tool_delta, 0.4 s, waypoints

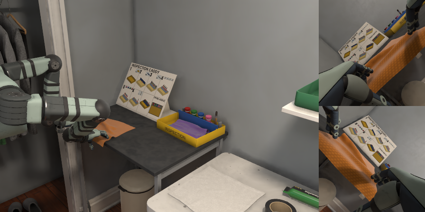R -316 758 1360, 24 89 38, 64 -44 63, 79, tips 12 -6 104, 18 85 106, 3 85 105, -10 86 102. L -430 756 1477, 41 88 23, -64 46 -61, 74, tips 13 2 106, 18 -84 106, 3 -86 106, -10 -86 102. Base. Camera 757, 0 38 93, 100 0 0

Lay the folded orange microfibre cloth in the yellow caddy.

R498505506495500500493t500504500i500498500m500497500r500497500 L491496505505500501498t500502499i500500500m500504500r500503500 B500500500
